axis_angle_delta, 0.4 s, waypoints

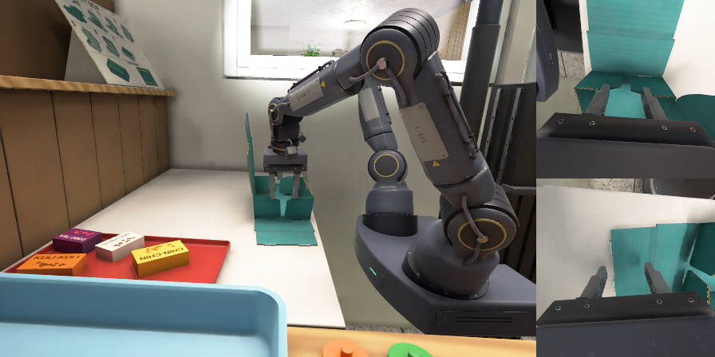R 389 -427 44, 0 7 -100, -8 99 7, 61. L 396 -64 81, -3 -15 -99, 100 1 -3, 51. Base. Camera 462 725 323, -3 -97 -25, -100 2 3

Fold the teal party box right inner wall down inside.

right position: 0.1 0.2 -3.0; rotation: 0.41 0.91 -0.05 0.1
left position: -0.1 0.1 -1.4; rotation: 0.81 0.58 0.09 0.9; gripper: 5.3
base: 0.0 0.0 0.0
